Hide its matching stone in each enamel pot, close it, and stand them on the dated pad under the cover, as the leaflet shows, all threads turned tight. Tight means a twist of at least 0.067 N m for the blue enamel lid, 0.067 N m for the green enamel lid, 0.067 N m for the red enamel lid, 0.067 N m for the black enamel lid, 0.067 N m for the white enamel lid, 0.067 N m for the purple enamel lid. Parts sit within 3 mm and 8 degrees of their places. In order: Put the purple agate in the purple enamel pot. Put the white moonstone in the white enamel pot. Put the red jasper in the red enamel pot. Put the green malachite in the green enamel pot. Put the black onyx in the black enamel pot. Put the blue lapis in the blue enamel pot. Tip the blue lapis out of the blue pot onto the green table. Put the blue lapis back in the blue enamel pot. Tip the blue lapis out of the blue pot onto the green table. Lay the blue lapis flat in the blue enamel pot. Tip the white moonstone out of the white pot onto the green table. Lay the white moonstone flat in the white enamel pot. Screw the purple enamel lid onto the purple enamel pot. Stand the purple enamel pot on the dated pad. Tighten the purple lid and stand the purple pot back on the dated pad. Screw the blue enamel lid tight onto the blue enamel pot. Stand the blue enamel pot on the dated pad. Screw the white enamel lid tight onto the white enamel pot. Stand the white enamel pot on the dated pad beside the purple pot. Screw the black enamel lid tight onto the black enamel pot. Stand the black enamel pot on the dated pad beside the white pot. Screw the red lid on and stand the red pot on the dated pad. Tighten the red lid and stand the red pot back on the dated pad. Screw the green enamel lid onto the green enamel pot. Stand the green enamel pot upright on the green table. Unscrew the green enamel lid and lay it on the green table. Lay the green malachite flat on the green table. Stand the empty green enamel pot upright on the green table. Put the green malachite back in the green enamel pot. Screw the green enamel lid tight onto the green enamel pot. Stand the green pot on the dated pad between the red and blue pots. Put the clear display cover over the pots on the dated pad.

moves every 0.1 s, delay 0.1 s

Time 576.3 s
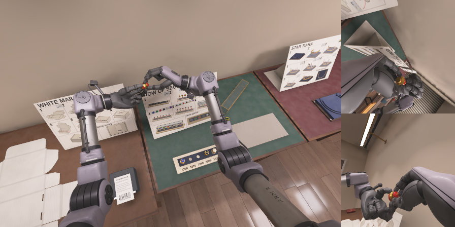C560 R473624359409538482458422546012t514532624i522561625m505557625r488543557l472540552e550631282 L467626357588461526472412462019t515469624i522434625m505437624r488458559l473461553e442625254 E483560

R500500500493503498500 L500500500506497502500i499515495l500499498
R500500500491505497500 L500500500509496503500t502483494i499513496m500507497r500499498
R500500499490505497500 L500500500510495503500t502484495i499512497m500507498
R501500499492504498500 L500500499509496502500t502482494i499513496
R500500500494503499500t503509497l500500499 L500499500506497501500t502480494i499514496m500508497
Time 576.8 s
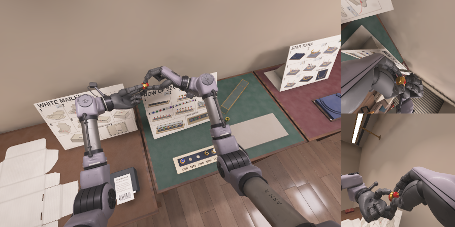C560 R473624359410539482458429556012t514532624i522561625m505558625r488543557l472540552e550633278 L467626357588462526478416451018t515469623i522434625m505437624r488457556l472460551e444628251 E483560

L500499500503498501500t502482494i499513496m500507497
R500500500t503509498 Lt501487496i499510497m500505498
Rt504510498i499493498m500497499 L500500500501500500500t502486496i499511497
Rt504514496i499491497m500495498 Lt502484495i499512496m500506497
Rt504512497i499492498m500496499r500500499 Lt502482494i499513496m500507497
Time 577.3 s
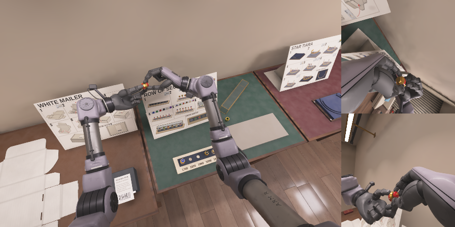C560 R474624359410539483459432561012t514532624i522561625m505558625r488543557l472540551e549635277 L467626356588461527481418446018t515469624i522434625m505437624r488457556l472460551e445630250 E483560

Lt501483494i499512496
Ri499491497 Lt501482494
Rt503510497i499492497
Rt503507498i500494498m500498499 Lt501485495i499510497m500505498
Rt503506498m500499499r500500501 Lt501494498i500504499m500502499
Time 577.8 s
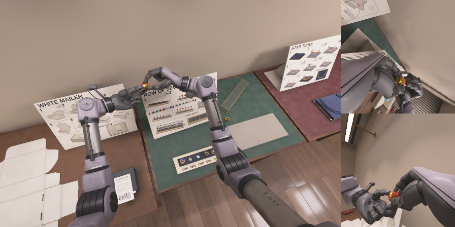C560 R474624359410539483459432561011t514533624i522561625m505557625r488543556l472540551e549635277 L467626356588461527480418446018t515469624i522435625m505438624r488457556l472460551e445629250 E483560

Lt500501500i500499500m500499500
Rt503508498l500500501
Rm500499500 Lt500501500i500499500m500499500
Rt503509498i499493498 Lm500499500
Rl500500499 Lt500502500i500498500m500497500
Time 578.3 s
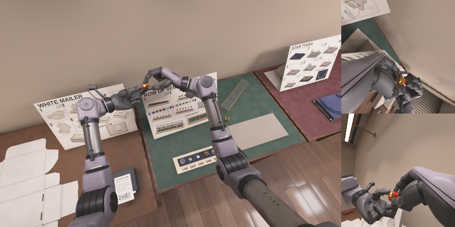C560 R474624359410539483459432561012t515532624i522561625m505557625r488543557l472540552e549635277 L467626356588461527480418446022t515471624i522433625m505436624r488457556l472460551e445629250 E483560

Rt502509498 Lt500503500i500497500m500497500
Rt501508498
Rt501507498 Lt500502500i500499500m500498500r500502504l500501503
Ri500494498 Lt500502500i500501500r500503506l501502505
Rt501506498m500501500l500500501 Li500501500m500498501r500503507l501502506
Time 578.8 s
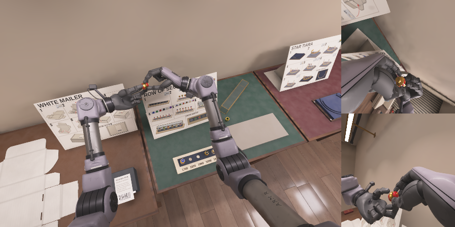C560 R474624359410539483459432561012t515532624i522561626m505557625r488543557l472540551e549635277 L467626356588461527481418445028t515474624i523430625m505432624r488458557l472460552e445629250 E483560

Rr500499501l500499501 Lr500501505
Lr500500504l500500503
Rt502509498i499493498m500497499
Rt501507499i500494499m500497499 L500500500499500500500t500502501i500498500m500498500
R500500500506497501500t502508498i500493498 L500500500494503498500t500505501i501495500m500495500
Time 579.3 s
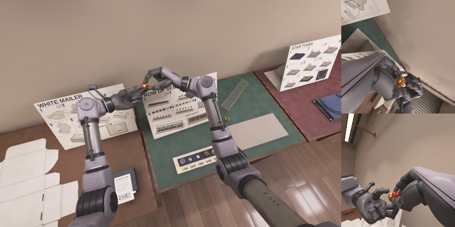C560 R474624359410539483459432561012t515532624i522561625m505558625r488542557l472539552e549635277 L467626356588461527480418445030t515476624i522431625m505431625r489460566l473462559e445629250 E483560

R500501500515493503500t502509498r500501499l500501500 L500499501488506496500t500507500i501493500m500493500
R500500502523489506500l500501499 L499499502481509495500
R500499502527486508500t501508498 L500500501477511494500
R500499501526487507500 L500500501478511494500
R500499501521490506500 L500499501482509495500
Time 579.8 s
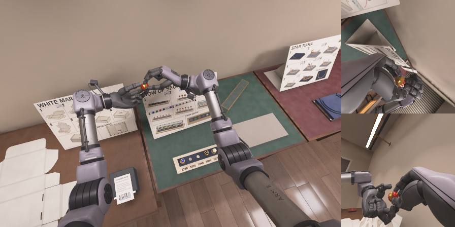C560 R473624359409538481458415533012t515532625i522561626m505557625r488543557l472540551e550627286 L467626357588461526469410470045t515483624i523423625m505423625r489460566l473462559e441622256 E483560

R501500500513493504500i500494498m500499500 L500500500489506498500
hold
Rt501506499i500495499m500500499l500500501
Rt501505499i500496499m500501500r500499502l500499502 L500500499
hold
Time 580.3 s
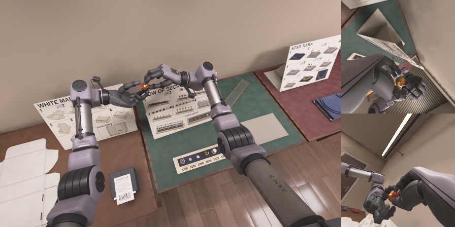C560 R474624359409536479461408511012t515532625i522561626m505557625r488543557l472540551e548617294 L467626357589461525463408489045t515483624i523423625m505423625r489460566l473462559e438614261 E483560

Rr500499503l500499502
hold
Rm500499500
Lt500501500i500499500m500499500
L499501500t500502500
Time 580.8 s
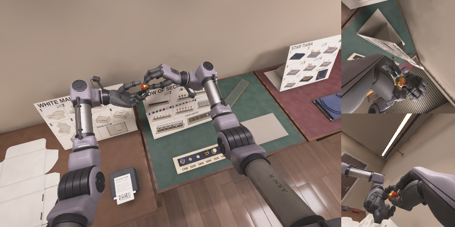C560 R474624359409536479461408511013t515532625i522561626m505558625r488542560l473539554e548617294 L467626357589462525463408489045t515483624i523423625m505423625r489460566l473462559e438614261 E483560

R501499500l500500501 L497501499i500499500m500499500
R503498501t501504499r500500501 L494502499
R505497502i500496499 L491504498
R508496502r500499501 L487506497
R510497502l500499501 L483509495
